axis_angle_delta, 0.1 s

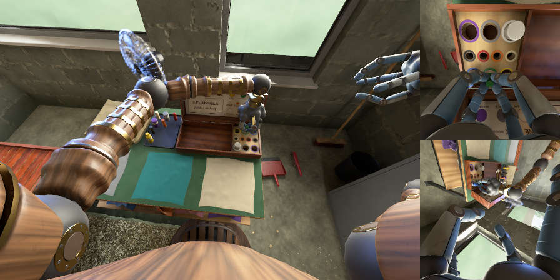R 609 -503 1243, 17 81 -56, 67 33 67, 40, tips 0 -30 179, 146 0 157, 0 30 179, -146 0 157. L 649 -163 916, 0 0 -100, -69 72 0, 12, tips 0 16 179, 16 0 179, -1 -16 179, -16 0 179. Camera 105 -1 1630, 53 4 -85, 7 -100 0

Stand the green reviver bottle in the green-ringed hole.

right position: 0.0 0.0 0.0; gripper: 4.0; index: 0.0 0.0 0.1; middle: 0.0 0.0 0.0; ring: 0.0 0.0 0.0
left position: 0.0 0.0 0.0; gripper: 1.1; thumb: 0.0 0.1 0.0; index: 0.1 0.0 0.0; middle: 0.0 -0.1 0.0; ring: -0.1 0.0 0.0
